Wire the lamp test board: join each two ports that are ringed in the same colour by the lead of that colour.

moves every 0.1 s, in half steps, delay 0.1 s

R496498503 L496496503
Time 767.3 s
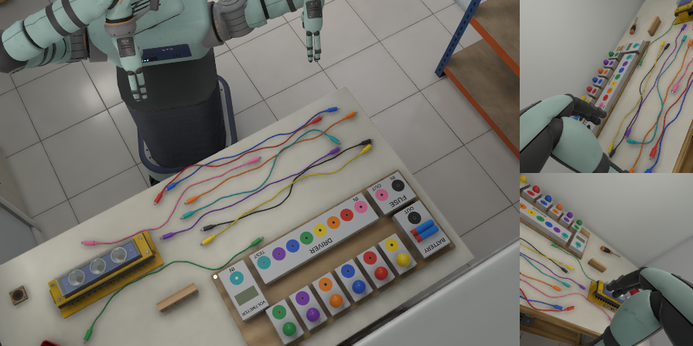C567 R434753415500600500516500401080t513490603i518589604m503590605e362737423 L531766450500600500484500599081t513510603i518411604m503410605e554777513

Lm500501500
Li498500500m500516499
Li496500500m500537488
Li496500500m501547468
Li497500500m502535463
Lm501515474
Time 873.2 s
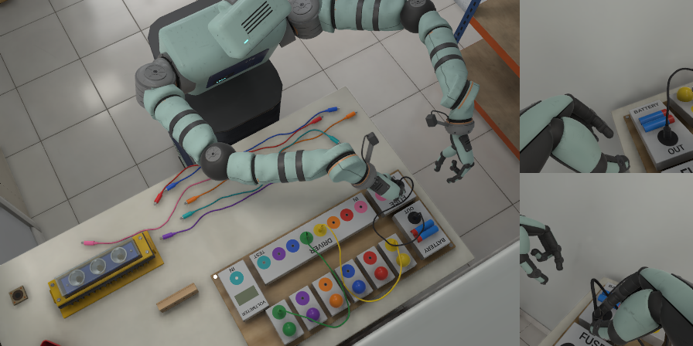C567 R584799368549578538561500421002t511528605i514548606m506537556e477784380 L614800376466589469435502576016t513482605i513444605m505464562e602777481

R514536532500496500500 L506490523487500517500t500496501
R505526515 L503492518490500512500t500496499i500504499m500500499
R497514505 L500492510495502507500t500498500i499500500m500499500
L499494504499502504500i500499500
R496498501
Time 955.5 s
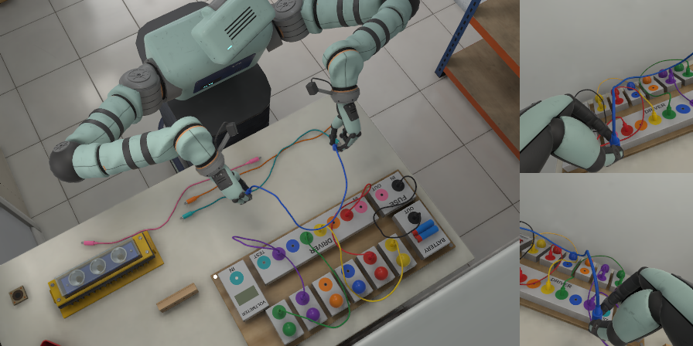C567 R494783357540591515535500406002t513528604i514548605m505537556e396765370 L546783388468591473435500576002t512470604i513450605m505463555e588762477

R511502482502500498500 L504502477498496500500t499495499i501506499
R521506468501500496500 L509504458496494503500
R526510453501500494500 L512508441495492505500
R529514448502500491500 L514512434495490505500t500494499i501506498
R529512448502500491500t500507498i501493498m500501499 L514514430494488503500t501493498i501507497
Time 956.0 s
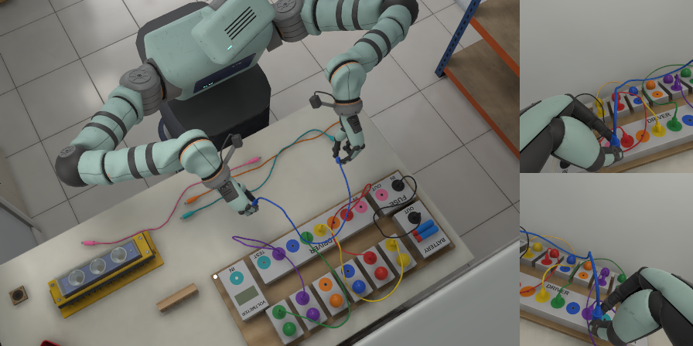C567 R498785350542589516535500406002t513528604i514548605m505537556e399767367 L548785378467589469432500573002t511471604i513450606m505463555e586763470

R531510450501500492500t500508498i501492498m500501498 L514514430492488503500t501491497i501508497m500500499
R529510450501500492500t501510497i502491497 L515514428492488503500t502490497i502509497
R529512448501500494500t501511497i501489496 L517516426492488503500t502489496i502510496m500499498
R531512448501502494500t502512496i502488495m500500499 L515520426492488503500t502488496i502512496
R531512448501502492500 L515522426493488505500
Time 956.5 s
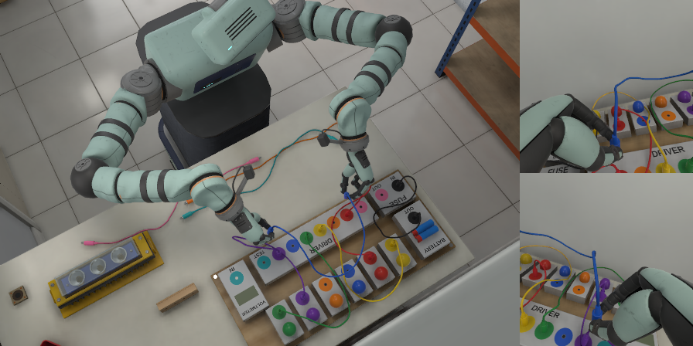C567 R506789336547586518535501406001t512529604i514548606m505538554e407773363 L552789360467587463425500566001t511470604i514451605m505463554e582768456

R531512450501500492500i502489496 L515524426491488506500i501511496
R531512450501500492500 L515530428491488504500
R531512448502500491500 L516532432492486503500
R531510450502500491500 L513538439492488503500
R529510450501502494500 L512542445492488503500
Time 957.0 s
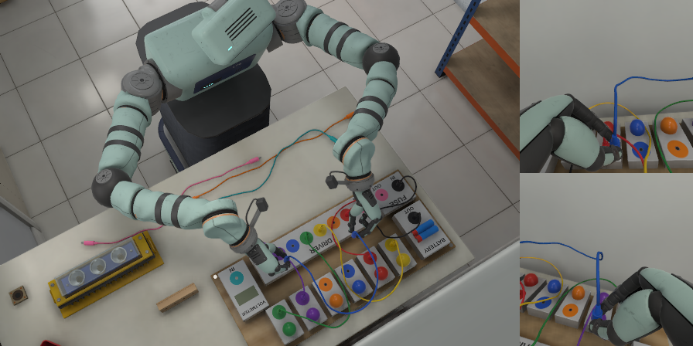C567 R516793319553582521535501406001t512529604i514548605m505538553e417779360 L557798336468582453418500557001t511470604i513451605m505462553e574775441

R531510450501502494500 L510548455492490503500e469532463
R530510454501500492500 L507548470494492503500
R522506465 L503538485
R514504479499502496500 L499524496498498500500t502490497i501509497
R509498492t501509497i501490496 Lt502494498i501506498
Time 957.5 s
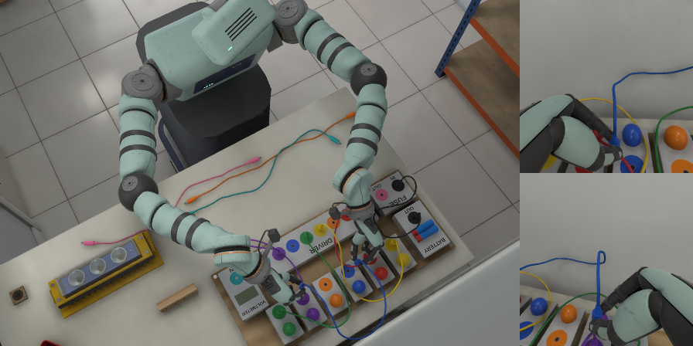C567 R523797306558579522535501407001t512529604i514548605m505538553e431784359 L559810325469580448414499550001t511470604i513451605m505462553e568782434

Rt501505498i501494498 L499500504t502494499i501505499m500501501
Rt501504499i501495499m500500501 Lm500501502
hold
Rm500500502 Lt501493498
hold
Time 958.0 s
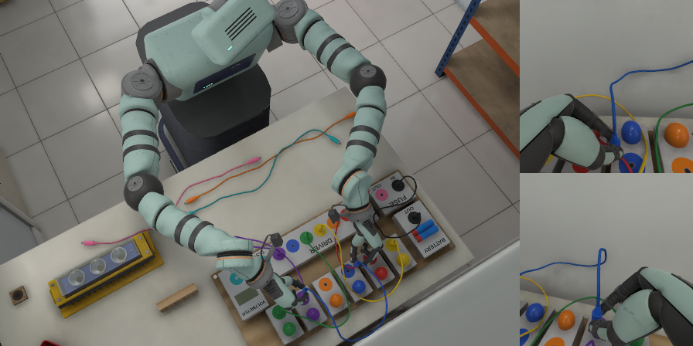C567 R525797304559578522535500406002t512528604i514549606m505538554e433784360 L559812325469579447413500550001t512470605i513450606m505463554e568783433

hold
R499496506 L501496506
hold
hold
hold
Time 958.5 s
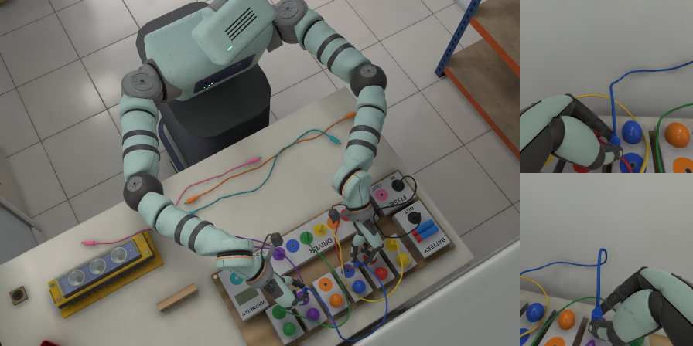C567 R525798304559578522535500406002t513528604i514548606m505538555e433784360 L560812325469579447413500550001t512470605i513450606m505463555e568783434

L489498498498498498500
L480502491495498497500
L478506492495500497500
L483510495497500496500
L492508499
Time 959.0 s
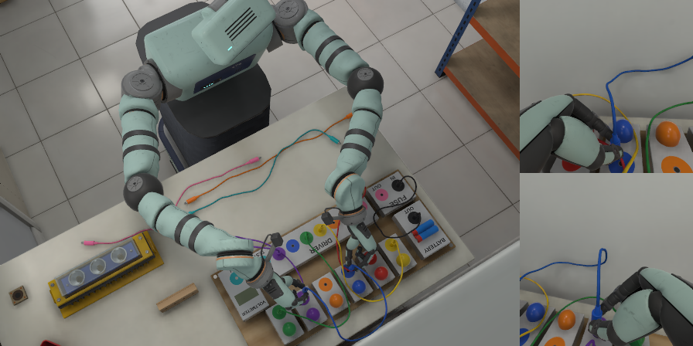C567 R525798304559578522535500406002t513528604i514548606m505538555e433784360 L556814323471579445413503549001t512470605i513450606m505463555e566784432

L498506502
L499506504
L499506504
L499504504
L500506502t501493498i501508498m500500501
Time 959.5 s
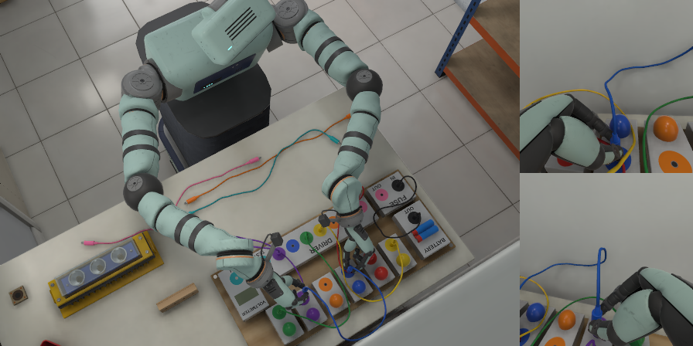C567 R525797304559578522535500406002t513528604i514548606m505538555e433784360 L555816322472579445413504549001t512469605i513450606m505463555e566785431

Lt501492498i501509497
Lt500491497i501510496m500500499
Lt500489496i501511496m500499498
Lt500488496i502512496
Lt501485494i503515494
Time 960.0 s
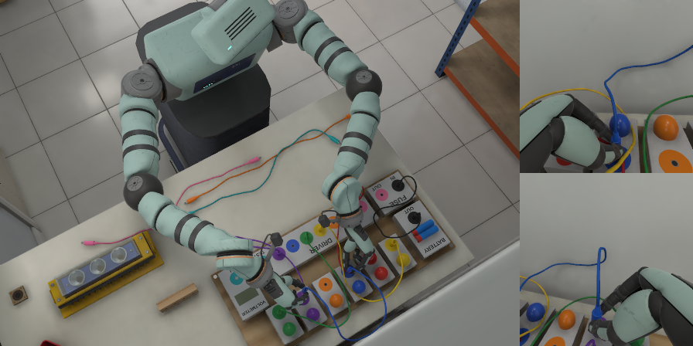C567 R525798304559578522535500406002t513528604i514548606m505538555e433784360 L555817322472578445413504549000t514469605i513450605m505463554e565786431

L501504504t501481492i503519492
L501506504
L501506504m500500499
L502506502
Li492514494
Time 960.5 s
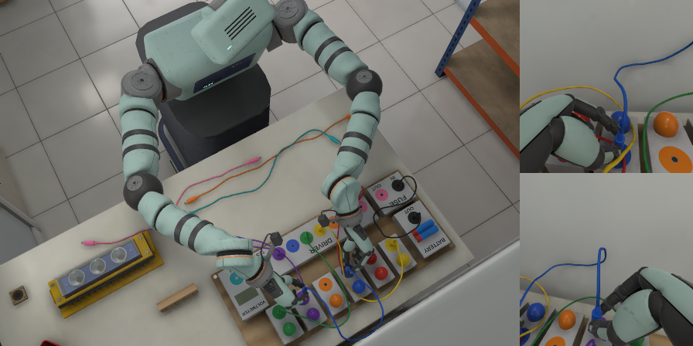C567 R525797304559578522535500406002t513528604i514548606m505538555e433784360 L555818323472579445413503549000t510467604i525455605m505462553e566786432

L502506500
hold
Lt505490496i498509495
hold
Lt503510505i496492504m500501507
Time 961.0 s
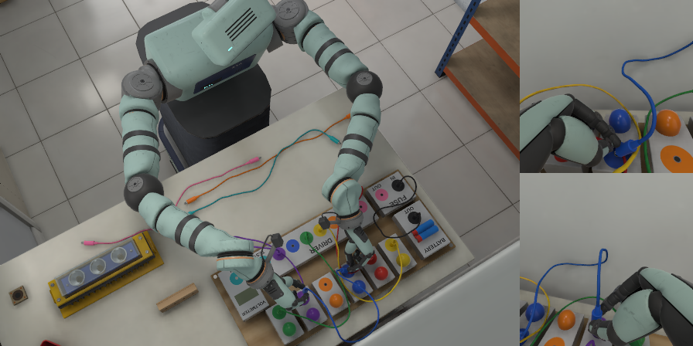C567 R525798304559578522535500406002t513528604i514548606m505538555e433784360 L556819322472579445413503549000t509457600i517462602m505462552e566787431

Lt504506505i498495504m500501510
Li499497502
Lt505500502i500502500
Lt506498501i500503499
hold
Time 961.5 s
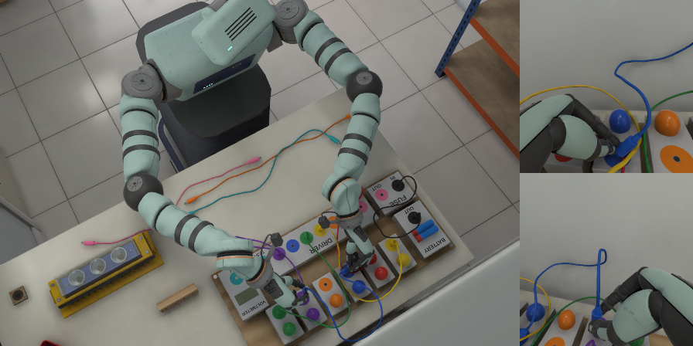C567 R525798304559578522535500406002t513528604i514548606m505538555e433784360 L556819322472579445413504549000t507461604i515459605m505463562e566787431

Lt506498500i500501500
Lt506490497i501508497m500501498
Lt507483494i502515493m500500497
Lt508480492i504519490
Li503518490m500500497
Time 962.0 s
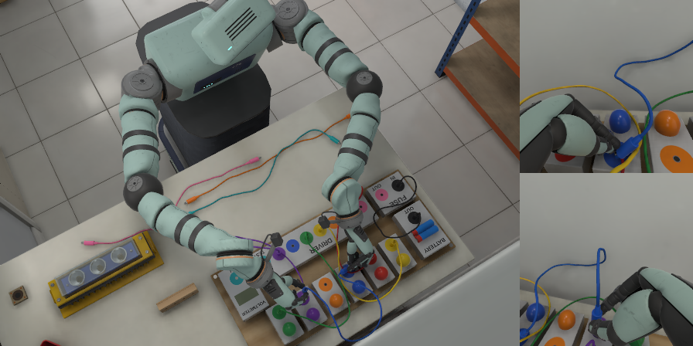C567 R525798304559578522535500406002t513528604i514548606m505538555e433784360 L556819322472579445413504549000t507459603i515462604m505462561e566787431

Lm500500497
Li503514492
Lm500500497
hold
hold
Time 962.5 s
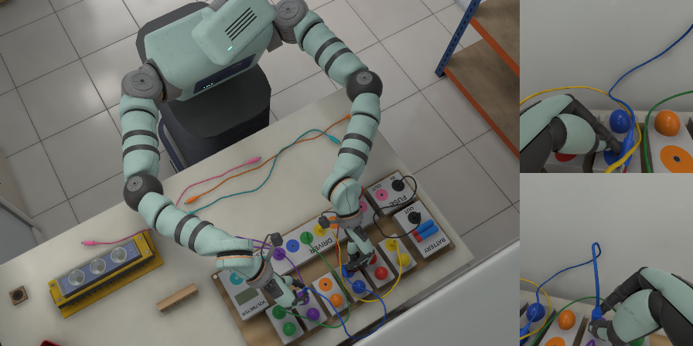C567 R525798304559578522535500406002t513528604i514548606m505538555e433784360 L556819322472579445413504549000t507456603i516467602m505460559e566787431

Lm500500498
hold
Lm500500498
hold
hold
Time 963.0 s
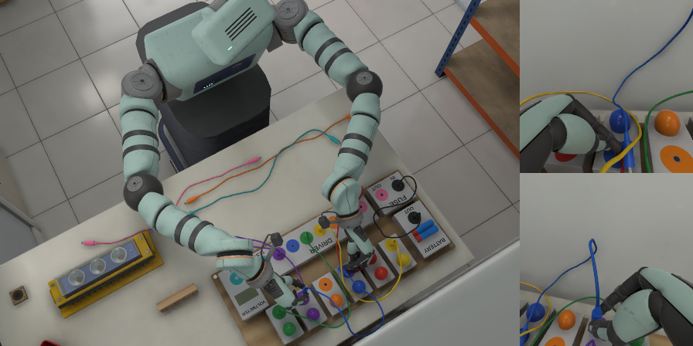C567 R525798304559578522535500406002t513528604i514548606m505538555e433784360 L556819322472579445413504549000t507456603i516467602m505459558e566787431

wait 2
R498494513 L499496504i502512493
R496494523 L499494504t507493497i501504497m500502500
R494494536 Lt506509501i498490502m500504503
R492492546e473490499 L501492504t506520502i497480503m500502502
R491494552i501494498 L503488508t506521502i497478504m500503504
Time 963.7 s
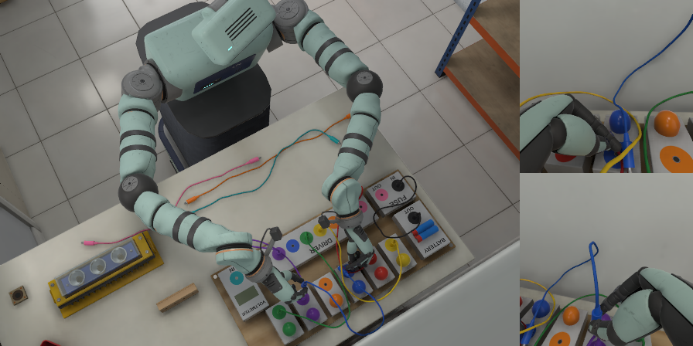C567 R525797307559578521534500406002t513528604i514548606m505538555e429784359 L556819322472579445413504549000t507456602i516466602m505460558e566787431

R490496557t501507498i501493497 L505482515
R490498559500498502500t501508498i501491497m500500499 L508466523500502500500m500501502
R490500559t501510497m500500498 L511448526m500501501
R492506558i502490496 L507430525500506500500e509468517
R492512556500500502500t502512496i502488495 L496422523500512502500e507468517
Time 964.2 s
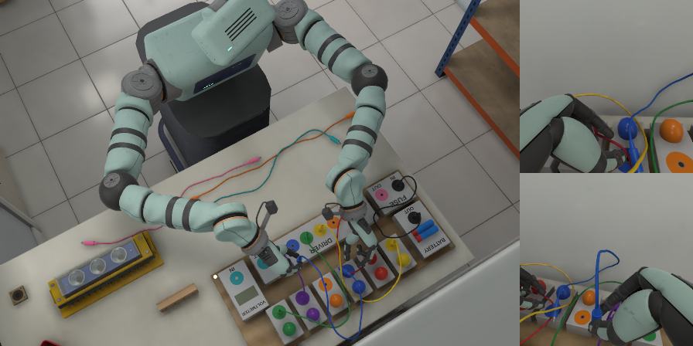C567 R522797323559578521535499406002t513528604i513548606m505538554e419781360 L557811326472579445413504550010t513476604i513445605m505464563e569783435

R491518552m500500499 L479438532501522504500m500499499e516480521
R494528544t501510497i501491497 L468460545501530504500e527490528
R496532533t501509497i501492497 L462476550501534504500
R498534523t501505499i501496499 L466488545503532504500
R498524513m500500501 L474492533500524502500
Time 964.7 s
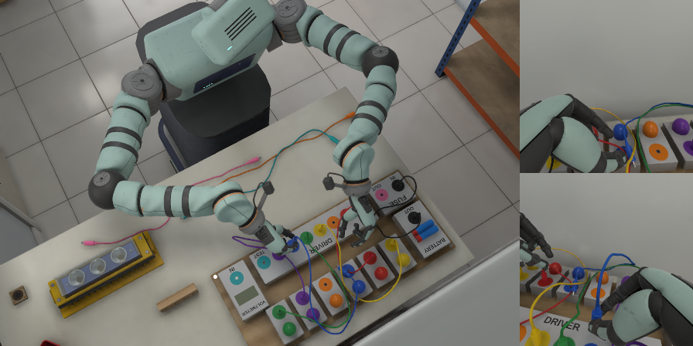C567 R520803335558579521534500406001t513529604i513548605m505538553e413781360 L552798334460578452424502565011t513477604i513444605m505463562e576777443

R499516504m500500502 L482498524500514502500
Rt500505499 L490498512
R498498502
L499498504500502500500
hold
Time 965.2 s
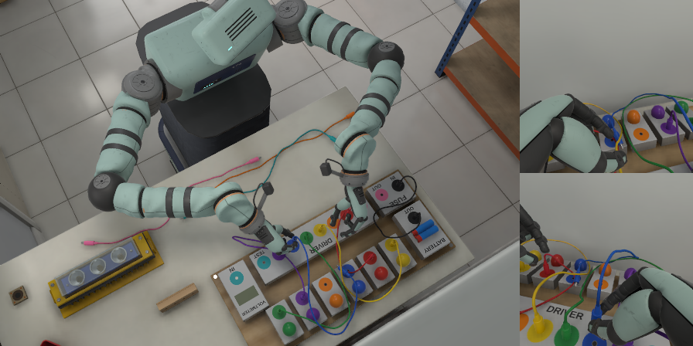C567 R520809337558579521535500406002t513528604i514549606m505538555e412783360 L547797341452578459435500576011t513477604i513444605m505463562e579777446

hold
hold
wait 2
R500496500
hold
hold
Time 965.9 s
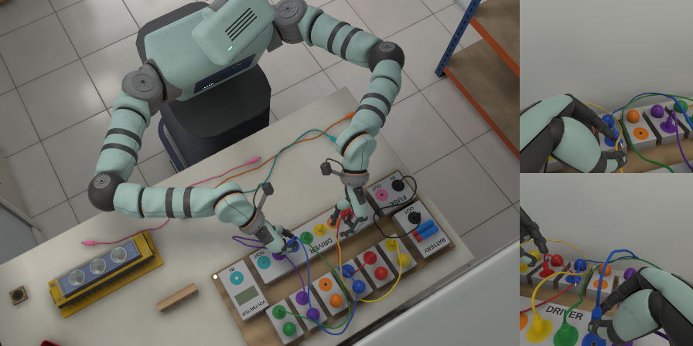C567 R520809336558579521535500406002t513528604i514549606m505538555e413783360 L547797341452578459435500576011t513477604i513444605m505463562e579778446

hold
R498508502496500501500
R498516502492500499500
R498520502
R498520502
R498518502
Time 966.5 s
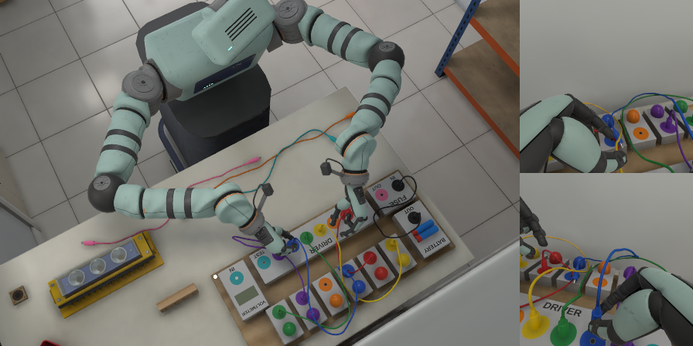C567 R520811336558579519535497406002t513528604i514549606m505538555e412785359 L547797341452578459435500576011t513477604i513444605m505463562e579778446

R501514504
R501510504
R498506502 L500496502
R498504502
R498506502 L498496502
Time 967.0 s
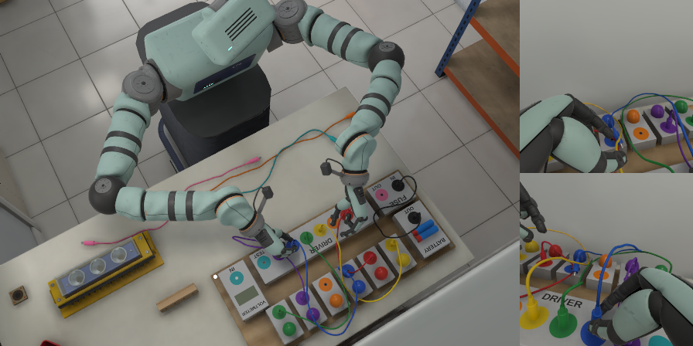C567 R520816336558579519535497406002t513528604i514549606m505538555e412787359 L547797341452578459435500576011t513477604i513444605m505463562e579778446

R500506502
R500504502i500493498m500499501
R500504502t500506498i501492497m500499500
Rt500508497i501491497m500500499
Rt500509497
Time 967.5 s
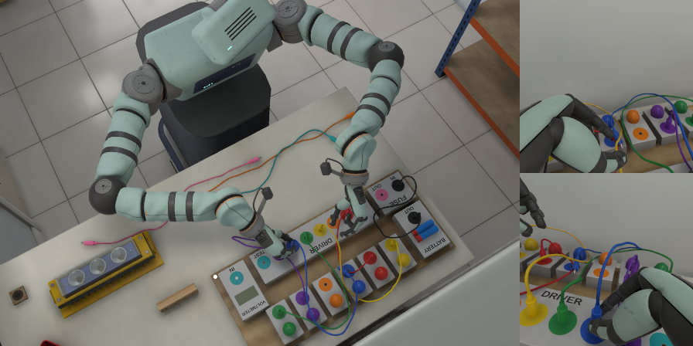C567 R520818336558579519535497406001t513528604i513548605m505537555e412788359 L547797341452578459435500576011t513477604i513444605m505463562e579778446

Rt500511496i501490496m500501498
Rt500514495i502487494
R498504502t501519492i504481491
R498508500t501520492i504481491
R500512500
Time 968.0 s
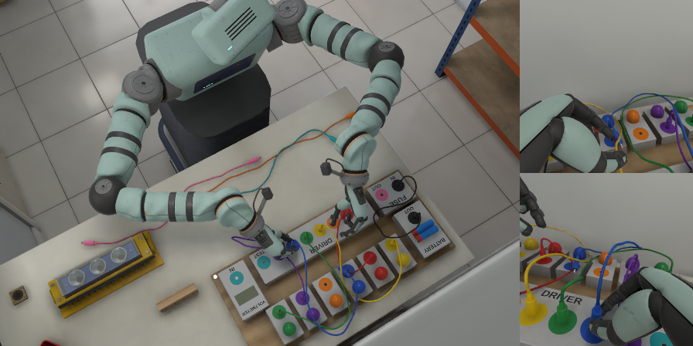C567 R520818336558579519535497406001t513529604i513547605m505538553e412788359 L547797341452578459435500576011t513477604i513444605m505463562e579778446

R500514502i504481491
hold
hold
hold
R502508502
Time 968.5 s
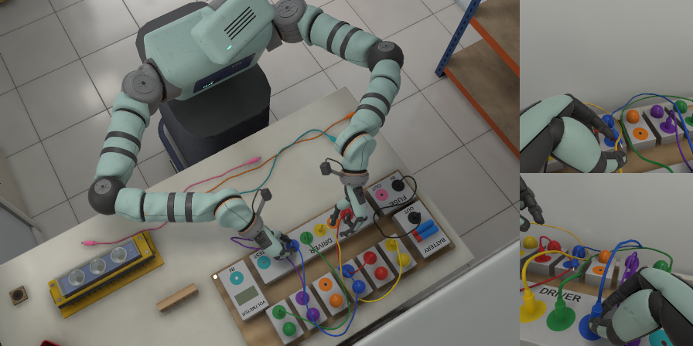C567 R519819336559579519535496406000t514530604i514547605m505538553e411789359 L547797341452578459435500576011t513477604i513444605m505463562e579778446

hold
R503508504
R505502505
hold
hold
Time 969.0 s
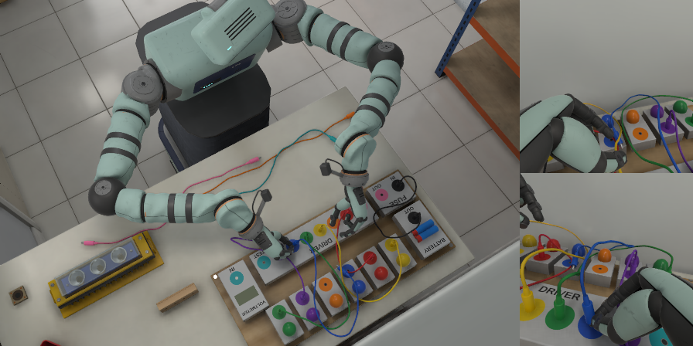C567 R519820336558579519535497406000t513534602i514542603m505538553e411789359 L547797341452578459435500576011t513477604i513444605m505463562e579778446

Rt501511496i502489495
Rt501505498i501494498m500500501
Rt501500500i500499500m500499502
Rm500499503
R503500506m500499503
Rt500501500
R503498506i500499500m500501500
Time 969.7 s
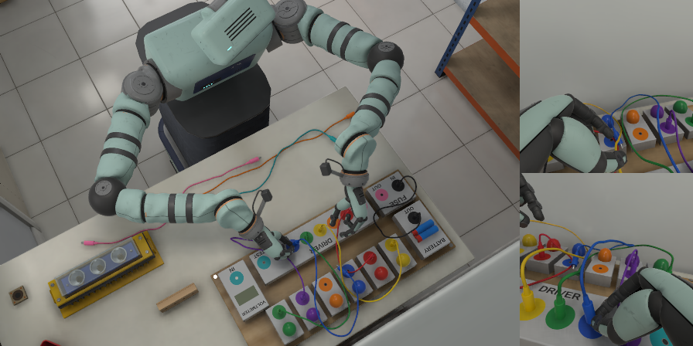C567 R519820336558579519535497406000t513533603i514543604m506537556e411789359 L547797341452578459435500576011t513477604i513444605m505463562e579778446

R503496506t500500499i500500499m500500498
R503494506t500499500i500501500
Rt501498500i500502500m500500499
Rt501497500i500502500
Rt500496500i499504500
Rt500492501i499509501m500500502
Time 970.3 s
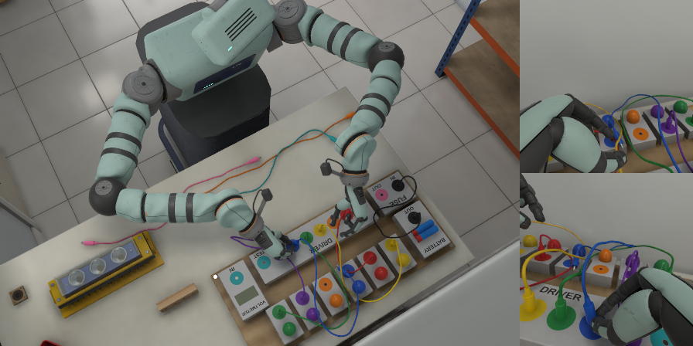C567 R520820336558579519535497406000t513532603i514545604m506537555e412789359 L547797341452578459435500576011t513477604i513444605m505463562e579778446

Rt500493502i499511502m500501503
Rm500501504
Rt500498501i499503501m500499505
hold
R498492500i500499500m500499503
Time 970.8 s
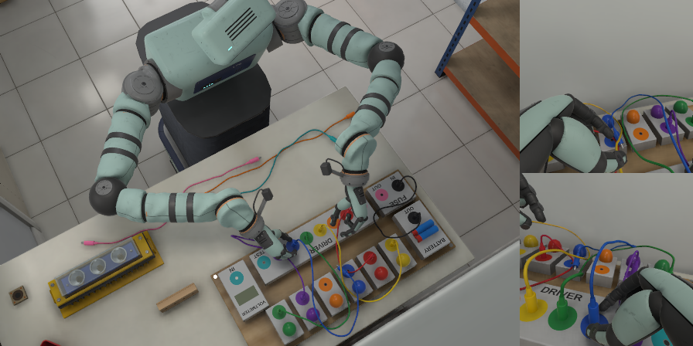C567 R520820336558579519535497406011t513523604i513556606m506538559e412789359 L547797341452578459435500576011t513477604i513444605m505463562e579778446

R492484499e500488502
R484478499
R477470496
R470466493
R464462490
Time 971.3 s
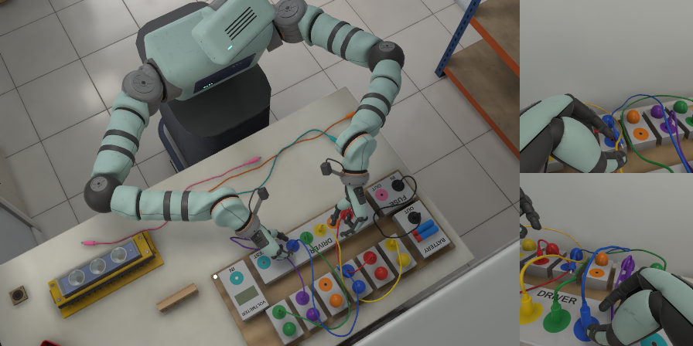C567 R517816335558579519535497406010t513523604i513556606m506537562e409786360 L547797341452578459435500576011t513477604i513444605m505463562e579777446

R466460492m499500500
R477460498
R490468500
hold
hold
